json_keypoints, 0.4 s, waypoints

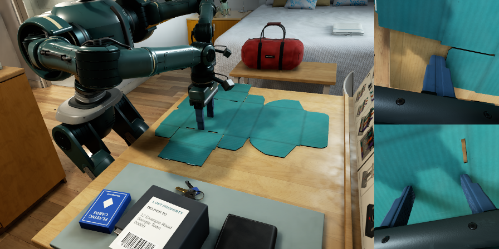R 450 -65 15, 1 1 -100, -1 -100 -1, 68. L 356 185 12, 0 -1 -100, -2 -100 1, 0. Base. Camera 743 -763 450, -39 77 -51, 91 41 -8
{"right": {"points": [449.1, -65.6, 135.1, 450.7, -20.6, 15.5, 449.6, -108.8, 14.8]}, "left": {"points": [355.0, 185.9, 132.1, 355.3, 175.0, 12.1, 355.7, 195.0, 12.0]}, "base": [0.0, 0.0, 0.000]}

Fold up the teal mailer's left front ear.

{"right": {"points": [448.9, -65.9, 126.0, 450.6, -20.5, 6.6, 449.6, -108.5, 5.5]}, "left": {"points": [352.6, 173.4, 153.1, 352.1, 163.1, 33.1, 352.4, 183.1, 33.0]}, "base": [0.0, 0.2, 0.000]}
